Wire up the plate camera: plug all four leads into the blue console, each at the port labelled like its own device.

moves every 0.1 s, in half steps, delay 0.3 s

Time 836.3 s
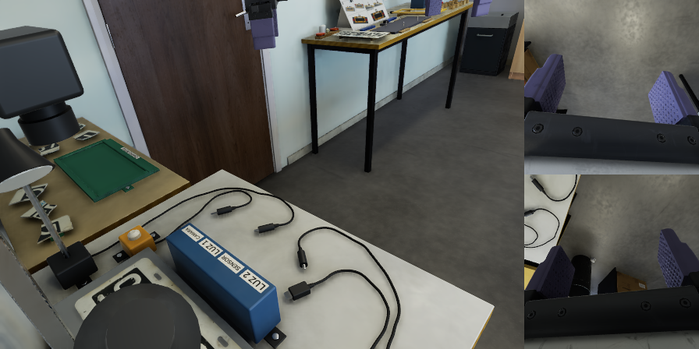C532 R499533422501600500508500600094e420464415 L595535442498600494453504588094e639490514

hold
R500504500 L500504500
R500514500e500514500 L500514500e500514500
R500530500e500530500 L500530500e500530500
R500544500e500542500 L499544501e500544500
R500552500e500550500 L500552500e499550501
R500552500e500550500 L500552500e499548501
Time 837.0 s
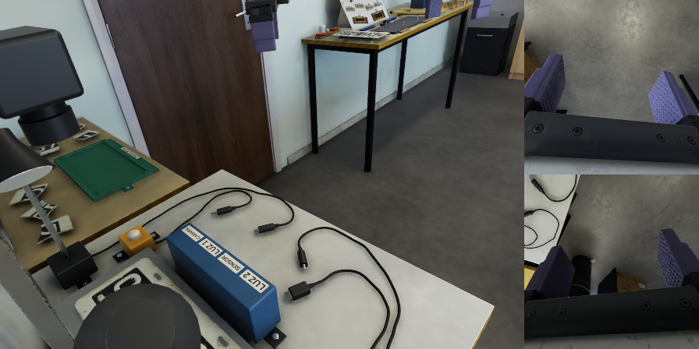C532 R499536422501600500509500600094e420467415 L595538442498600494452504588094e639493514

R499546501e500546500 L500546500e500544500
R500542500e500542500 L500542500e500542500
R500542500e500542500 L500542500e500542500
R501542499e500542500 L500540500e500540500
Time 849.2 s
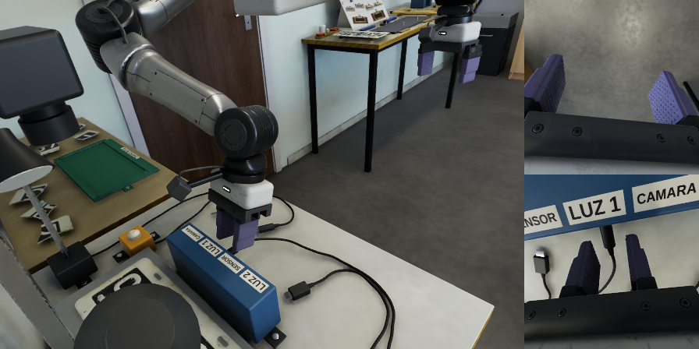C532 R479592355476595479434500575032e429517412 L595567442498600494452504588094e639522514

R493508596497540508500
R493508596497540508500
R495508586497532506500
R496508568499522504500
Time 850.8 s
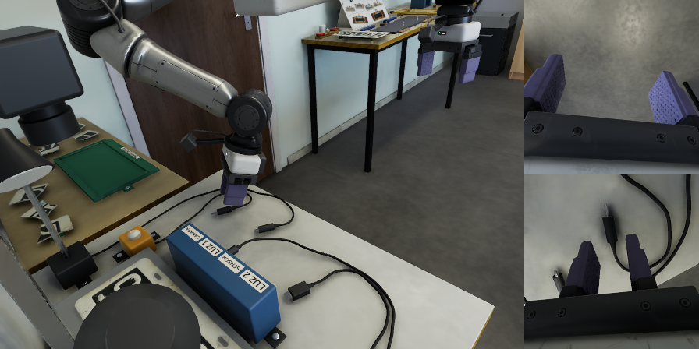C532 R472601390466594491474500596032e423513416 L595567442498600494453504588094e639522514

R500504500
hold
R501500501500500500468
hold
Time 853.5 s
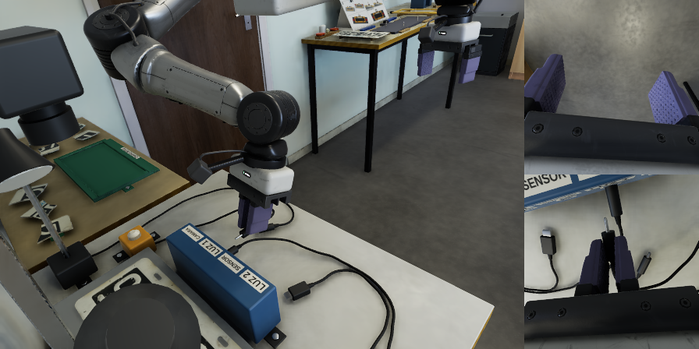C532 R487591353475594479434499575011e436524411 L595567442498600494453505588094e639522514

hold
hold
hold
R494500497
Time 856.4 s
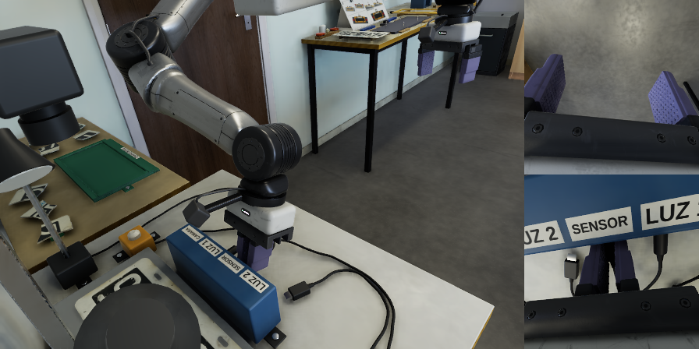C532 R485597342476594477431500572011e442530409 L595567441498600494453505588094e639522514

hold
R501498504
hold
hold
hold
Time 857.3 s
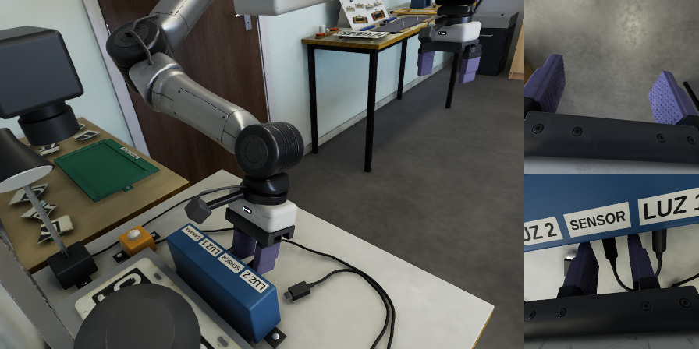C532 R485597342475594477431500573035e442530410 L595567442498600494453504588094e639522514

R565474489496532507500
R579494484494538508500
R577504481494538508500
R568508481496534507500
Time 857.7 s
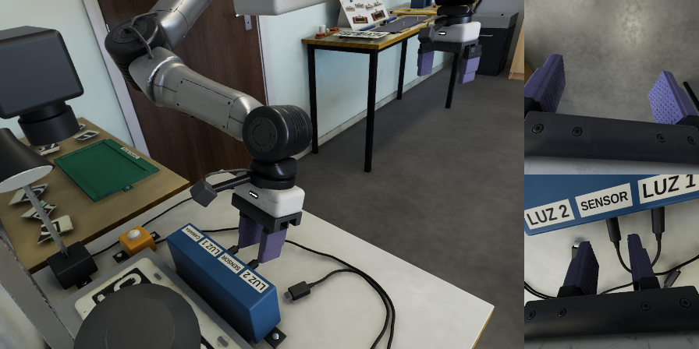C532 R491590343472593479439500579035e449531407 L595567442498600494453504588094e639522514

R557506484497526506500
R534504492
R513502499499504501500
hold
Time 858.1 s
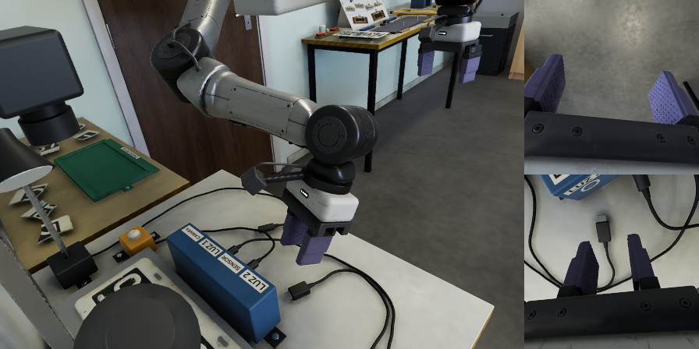C532 R507591339462591484461500592035e469536403 L595567442498600494452505588094e639522514

hold
R492518494501498496500
R482538493503496494500
R473552493503496494500
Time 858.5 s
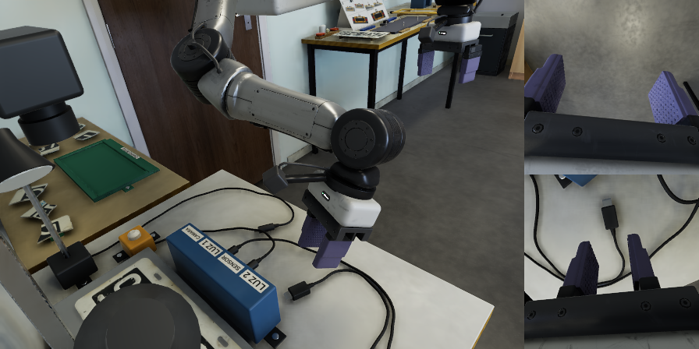C532 R509591338460591485464500593035e472536403 L595567442498600494453504588094e639522514

R473556493503496494500
R480548491
R487534493
R494518497
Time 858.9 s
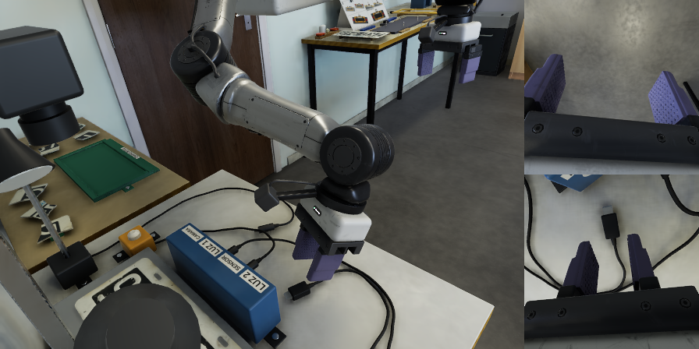C532 R506597337463592485462500593035e471538404 L595567442498600494452504588094e639522514

R497510500
hold
hold
R500502500500500500465
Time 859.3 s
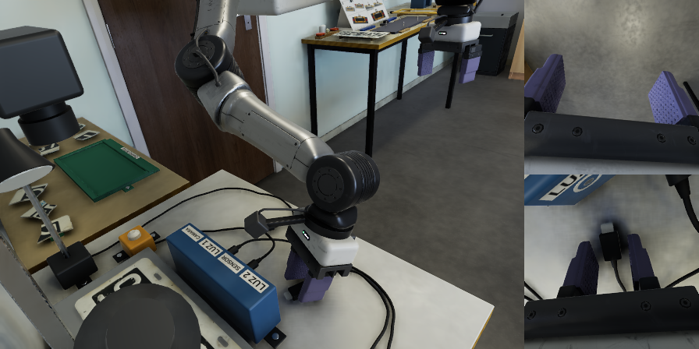C532 R503605336465593486461499592035e472540405 L595567442498600494452505588094e639522514

hold
R500500500
hold
hold
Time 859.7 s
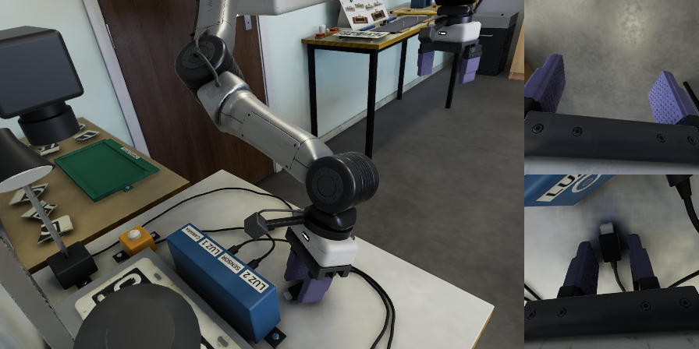C532 R503605336465593486461500592034e472540405 L595567442498600494453504588094e639522514

hold
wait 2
R500478500500498500500
R499452501500494500500
R489428506500490500500e448478498
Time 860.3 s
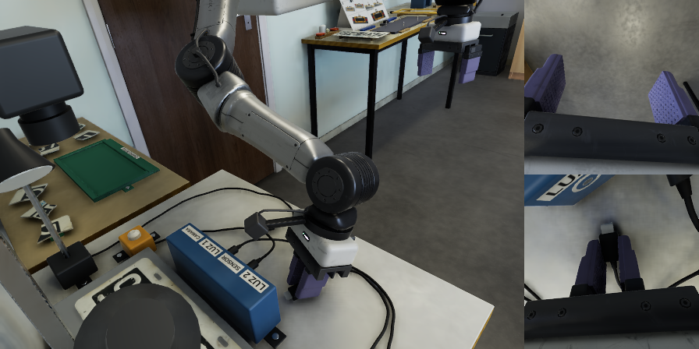C532 R503605336465593486461500592017e472540405 L595567442498600494453504588094e639522514

R477424517500486500500e431476503
R456446538500480500500
R437474556500478500500
R427494566503478500500
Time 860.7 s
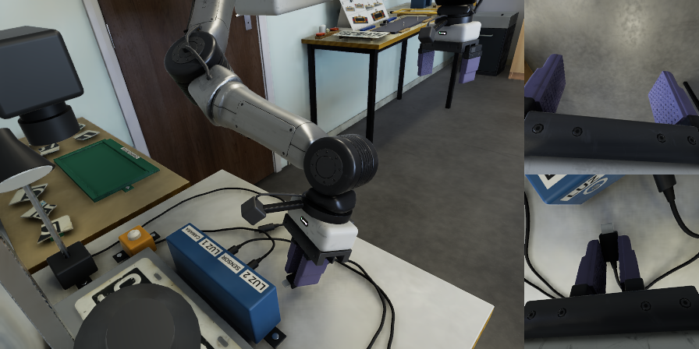C532 R502595337466593484456500590017e462536405 L595567442498600494453505588094e639522514

R427500566501478499500
R427500566501478499500
R426504564500478500500
R429514559501482501500
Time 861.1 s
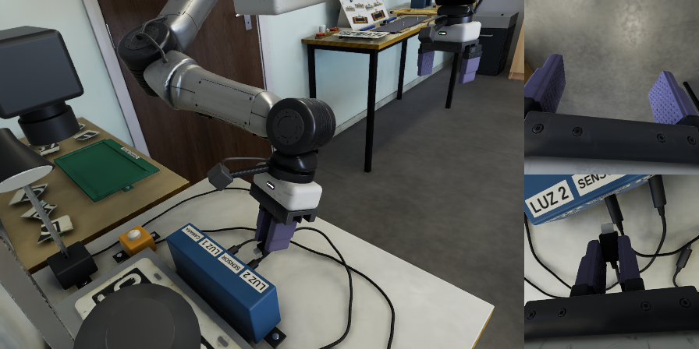C532 R491589346468593479445500583017e445530408 L595567442498600494453504588094e639522514

R437528547503488500500
R459536526501494499500
R479536510
R493524501
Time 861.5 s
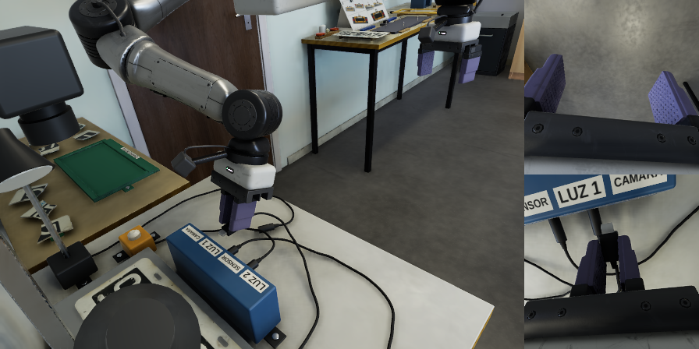C532 R475591360472592474432500573017e425514414 L595567442498600494453504588094e639522514

R499510499
hold
hold
R496500496499500501500
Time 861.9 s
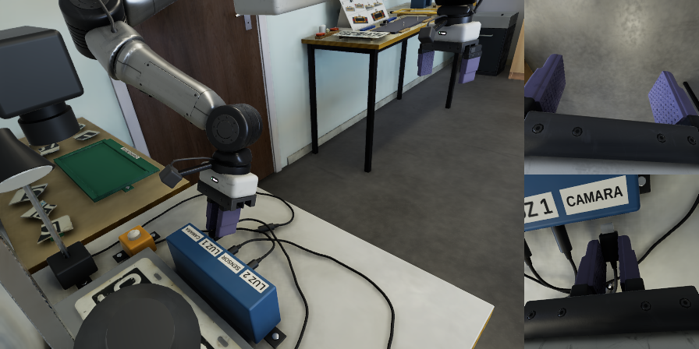C532 R471597363473593474431500572017e425514415 L595567442498600494452504588094e639522514

R493500493
R490500490
R489498489
R485498487
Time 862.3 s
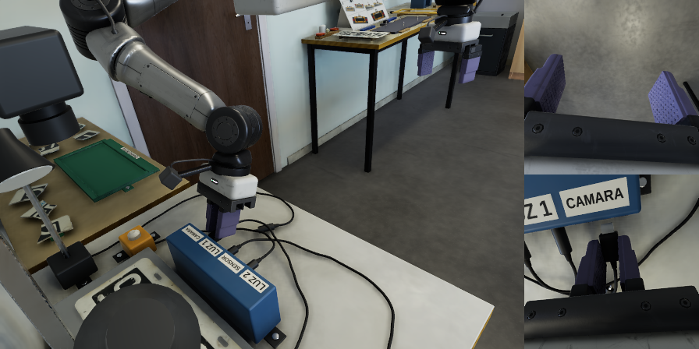C532 R470597362472592474431500572017e425514415 L595567442498600494452504588094e639522514

R482498484
R478498480
R473496476
R469496471
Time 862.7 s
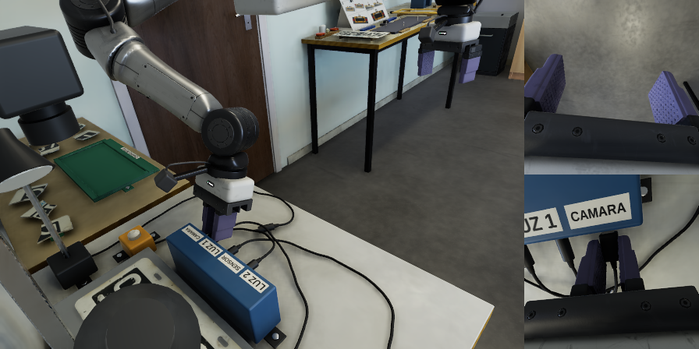C532 R469597361473593474431500572017e424513415 L596567442498600494452504588094e639522514

R465496467
R466496468
R468496470494500506500
hold
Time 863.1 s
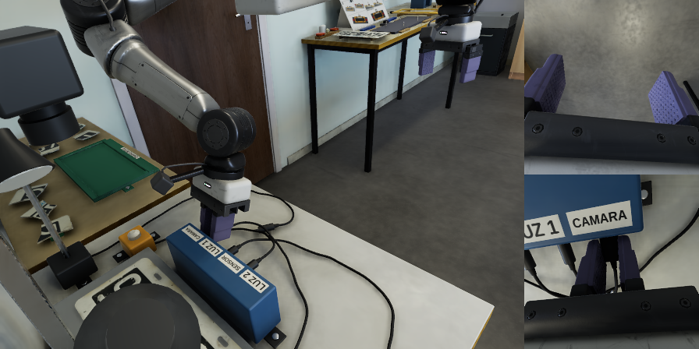C532 R468597360474593475431500572017e424512415 L596567443498600494452504588094e639522515

hold
R479496481
R490498490
R497500497
R501500504
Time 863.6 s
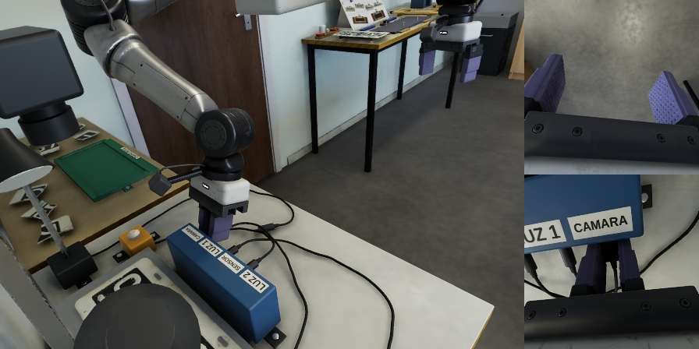C532 R468597359474593475431500572017e424512415 L597567443498600494452504588094e639522514

hold
R501498504
hold
hold
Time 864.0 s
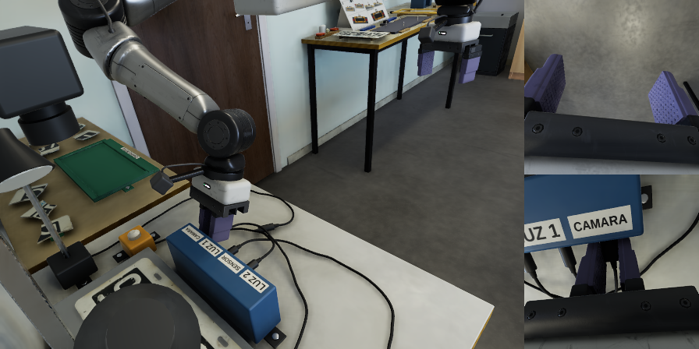C532 R468597359473592473431500572017e424513415 L595567442498600494453505588094e639522514

R501498504500500500515
hold
hold
hold
hold
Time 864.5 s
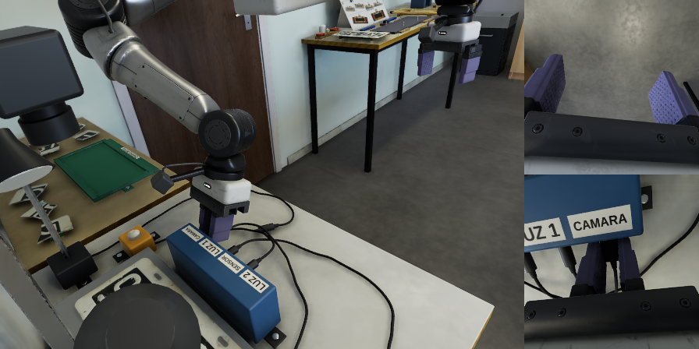C532 R468597360473592473431501572020e424513415 L595567442498600494453505588094e639522514

hold
R501498501
R508480506501502501500
R518462513501506501500
R541458522499516501500
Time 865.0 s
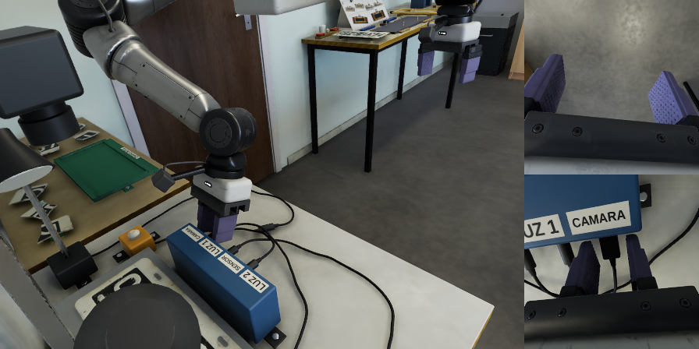C532 R468597360472592473431500572032e424513415 L595567442498600494452504588094e639522514

R560470530499528501500
R573488535499536501500
R573502532499538504500
R572508531499538504500
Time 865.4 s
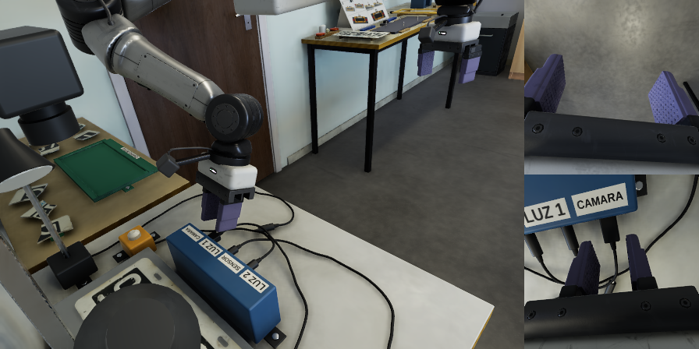C532 R474590363470592475436500577032e426514414 L595567442498600494453504588094e639522514

R572510531499536504500
R563508528499530501500
R552508525499522501500
R530504513
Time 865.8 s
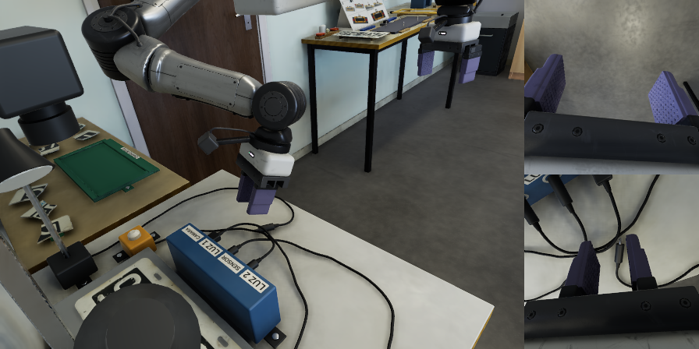C532 R487590369463591482456500590032e434525413 L595567442498600494452504588094e639522514

R510502504500504500500
R499500499
hold
R499502499501500499491
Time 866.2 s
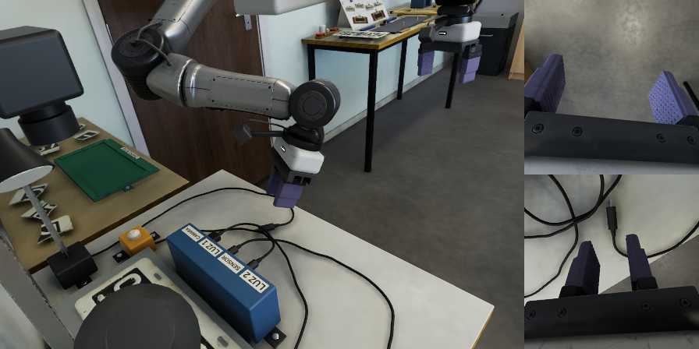C532 R498591374459591488471500596032e443534412 L595567442498600494453504588094e639522514

R493518499503502492500
R484536496504506484500
R479552496504508479500
R477556494504506479500
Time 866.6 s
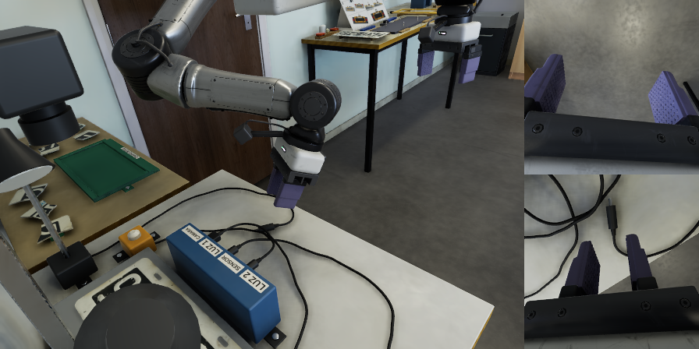C532 R498592374460591489472500596032e442534412 L595567442498600494453505588094e639522514

R482548496503504486500e484510515
R486534497
R494520500
R499510499
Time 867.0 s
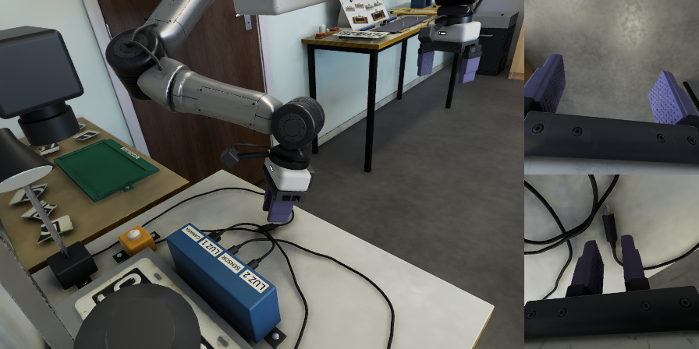C532 R493602373472596494477500597023e438535415 L595567442498600494453504588094e639522514

hold
hold
R500500500500500500477
hold
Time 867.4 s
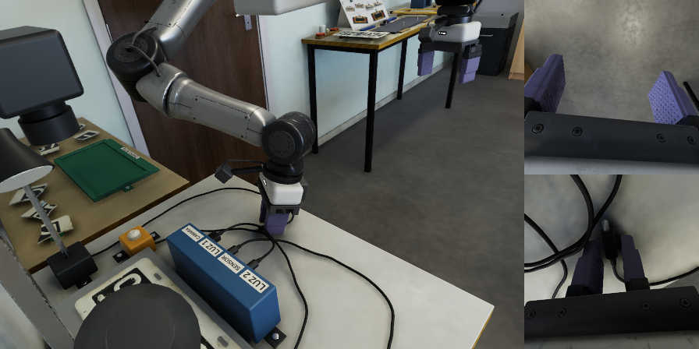C532 R492606373473596494477500597023e438536416 L595567442498600494452504588094e639522514

hold
hold
hold
hold
hold
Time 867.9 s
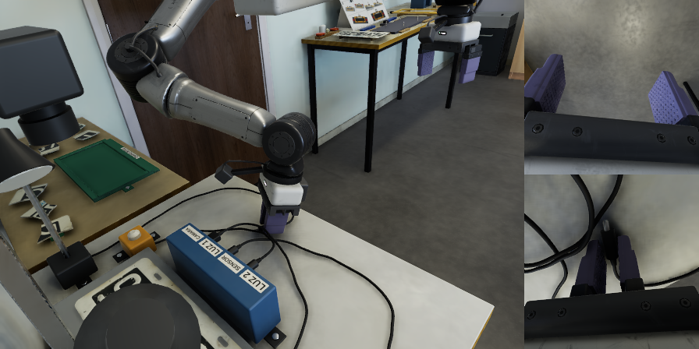C532 R492606373473596494477500597013e438536416 L595567442498600494452504588094e639522514

hold
R507476501500498500500
R514450500500492500500
R514426483500482500500
R510424462500472500500
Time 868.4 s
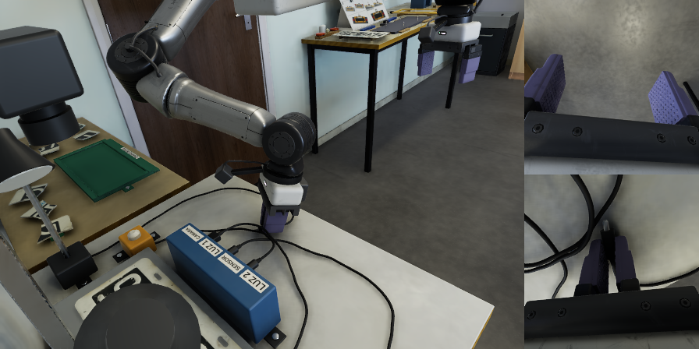C532 R492605373473596494477500597012e438535415 L595567442498600494453504588094e639522514

R506446432500464500500
R510476410500460500500
R513496398500460500500
R513502395500460500500
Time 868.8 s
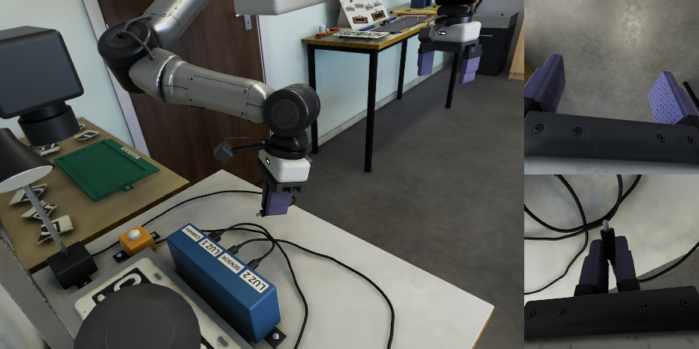C532 R495591368475596490463500593012e437530413 L595567442498600494453505588094e639522514

R508512400500466500500
R505524411499472499500
R501536441497484500500
R496540470
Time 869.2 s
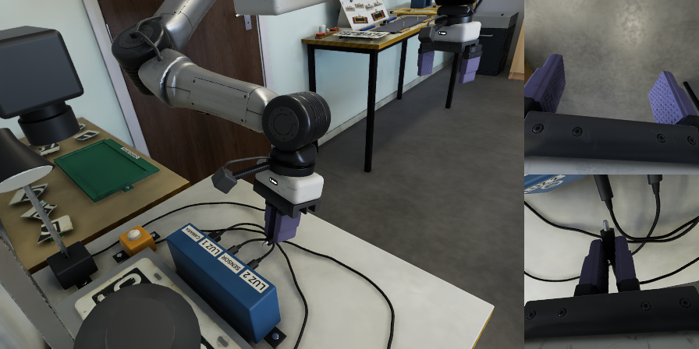C532 R497591345479596484436499577012e448531407 L595567442498600494452505588094e639522514

R496528490
R497512497500500500500
hold
hold
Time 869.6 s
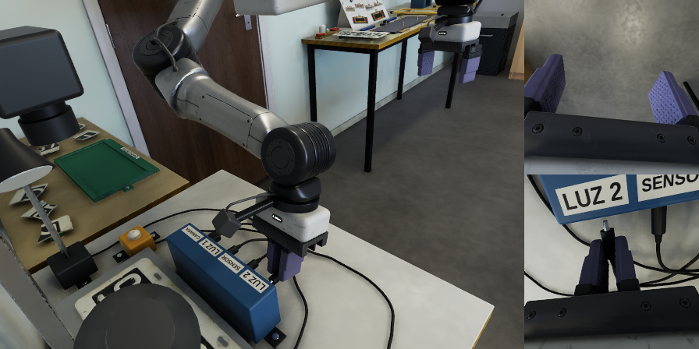C532 R497597336480596481431500573012e455534406 L595567442498600494453504588094e639522514

hold
R497500500
R494500494
R490500490
R489500489
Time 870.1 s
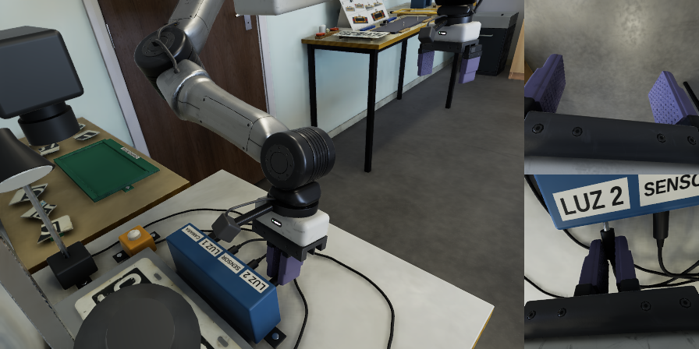C532 R497598336480596481431500572012e455534406 L595567442498600494453504588094e639522514

R486500489
R483498486
R478498480
R473498476
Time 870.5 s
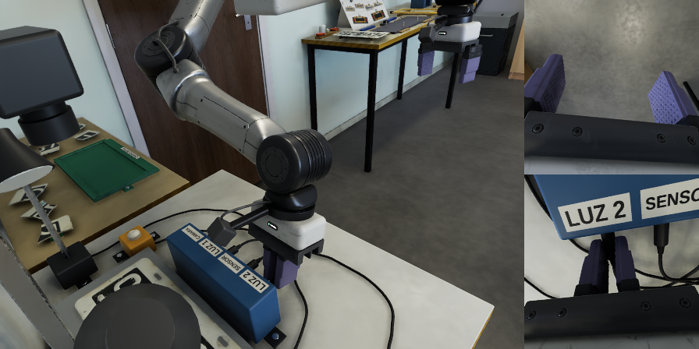C532 R495598335481596482431500572012e455534406 L595567442498600494452504588094e639522514

R472496474
R471496473
R469496471
hold
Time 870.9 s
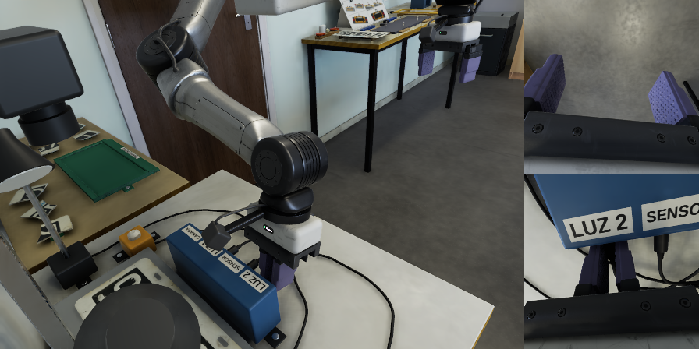C532 R494598333482597483431500572012e456533405 L596567443498600494452504588094e639522515

R469494471
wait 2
R479496481
R490498493
R497498500
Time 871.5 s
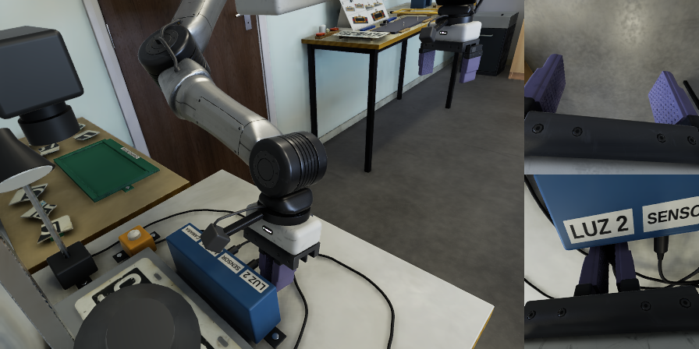C532 R494598333482597484431499572012e456533405 L596567443498600494452504588094e639522514

R501498504
R501498504
hold
hold
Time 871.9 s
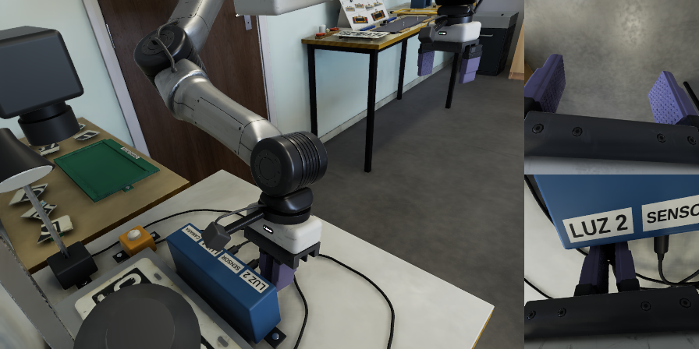C532 R494598333481597482431500572012e455534406 L595567441498600494453505588094e639522514

R501498504501502501520
hold
hold
hold
hold
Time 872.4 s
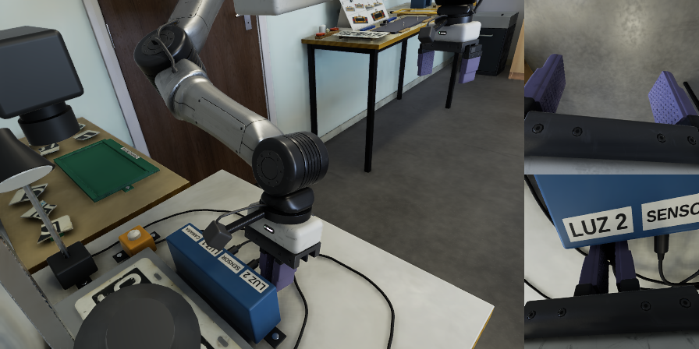C532 R494598333481596482431500572012e455534406 L595567441498600494453505588094e639522514

hold
hold
hold
R503488503499500501500
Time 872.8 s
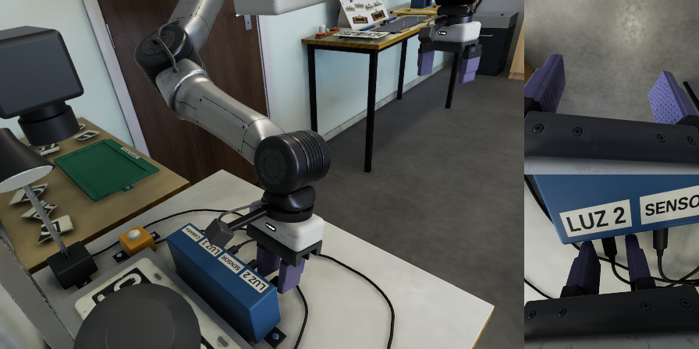C532 R495598334480596482431500573032e456533406 L595567442498600494452504588094e639522514

R508468509497500503500e489496503
R521448519494500506540
R536434534491500508540
R550432549489500511540
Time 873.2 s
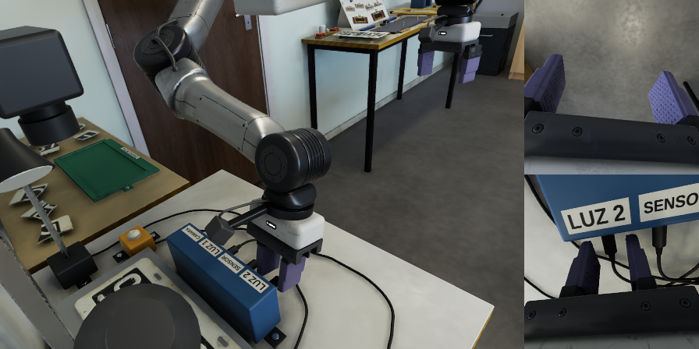C532 R495595335480596481431500573032e455533406 L595567442498600494452504588094e639522514

R557438556489500511540
R555452553491500511540
R546464542494500508540
R529476527496500504533
